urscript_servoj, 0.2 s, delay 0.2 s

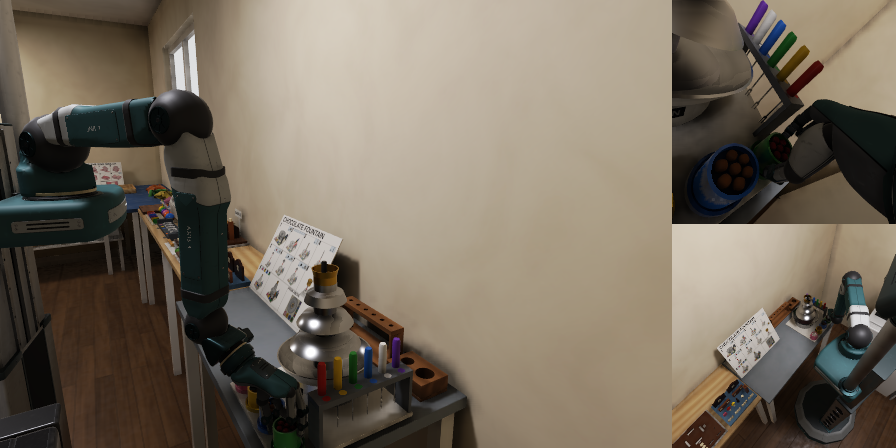R joints 44 77 106 -53 0, 444 -345 52, 16 -15 -98, 71 -67 22, 31, tips 14 13 124, 15 73 125, 7 45 62. Torso joints 842. Base. Camera 325 -962 564, 31 92 -22, 95 -32 0
servoj([0.7607, 1.3426, 1.8464, -0.9172, -0.0040])
rq_move(173)
set_thumb([0.014, 0.013, 0.124])
set_index([0.015, 0.073, 0.125])
set_middle([0.007, 0.045, 0.062])
set_torso([0.842])
set_base([0.000, 0.000, 0.0000])

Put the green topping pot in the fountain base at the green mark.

servoj([0.7605, 1.3513, 1.8383, -0.9171, -0.0037])
rq_move(213)
set_thumb([0.014, 0.026, 0.123])
set_index([0.016, 0.061, 0.123])
set_base([0.000, 0.000, -0.0002])
